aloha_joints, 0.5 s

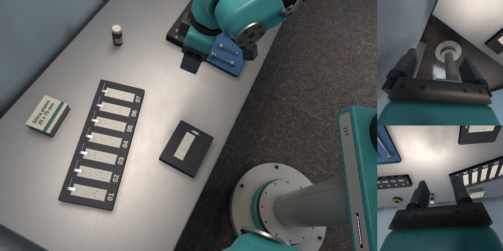R joints -12 38 94 -23 50 40, 672 -184 181, 6 5 -100, 23 97 7, 53. L joints -5 32 94 -24 59 18, 646 290 223, 0 0 -100, 0 -100 0, 94. Camera 733 197 678, -12 -39 -91, -98 -10 17
[-0.094, 0.554, 1.635, -0.411, 1.026, 0.322, 1.00, -0.209, 0.666, 1.640, -0.396, 0.879, 0.697, 0.56]

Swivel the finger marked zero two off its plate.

[-0.094, 0.554, 1.634, -0.410, 1.026, 0.321, 1.00, -0.292, 0.912, 1.310, -0.269, 0.717, 1.521, 0.42]
